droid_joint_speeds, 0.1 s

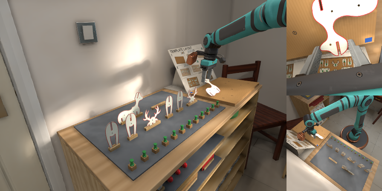R joints 19 10 96 4 69 -36, 738 -219 87, 10 3 -99, -26 96 0, 57. Base. Camera 47 574 377, 83 -43 -35, -48 -88 -6

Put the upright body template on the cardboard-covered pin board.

[0.03, -0.01, 0.25, 0.33, -0.57, -0.23, 0.53, 0.000, 0.000, 0.00]
